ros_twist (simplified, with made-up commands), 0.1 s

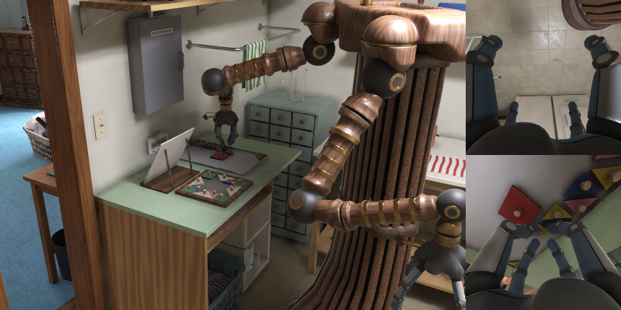R 336 -777 67, -1 1 -100, -75 -66 0, 30, tips 0 -25 179, 25 0 179, 0 25 179, -25 0 179. L 80 622 137, 0 0 -100, 0 -100 0, 195, tips 0 110 179, 110 0 179, 0 -110 179, -110 0 179. Base. Camera 823 1430 959, -21 -89 -39, -97 23 1

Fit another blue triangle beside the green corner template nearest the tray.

right_twist: {linear: {x: -0.016, y: -0.101, z: -0.030}, angular: {x: 0.01, y: -0.01, z: -0.17}}
right_gripper: {position: 0.030}
right_thumb: {thumb_x: 0.000, thumb_y: 0.000, thumb_z: 0.000}
right_index: {index_x: 0.000, index_y: 0.000, index_z: 0.000}
right_middle: {middle_x: 0.000, middle_y: 0.000, middle_z: 0.000}
right_ring: {ring_x: 0.000, ring_y: 0.000, ring_z: 0.000}
left_twist: {linear: {x: 0.000, y: 0.000, z: 0.000}, angular: {x: 0.00, y: 0.00, z: 0.00}}
left_gripper: {position: 0.195}
left_thumb: {thumb_x: 0.000, thumb_y: 0.000, thumb_z: 0.000}
left_index: {index_x: 0.000, index_y: 0.000, index_z: 0.000}
left_middle: {middle_x: 0.000, middle_y: 0.000, middle_z: 0.000}
left_ring: {ring_x: 0.000, ring_y: 0.000, ring_z: 0.000}
cmd_vel: {linear: {x: 0.000, y: 0.000}, angular: {z: 0.00}}
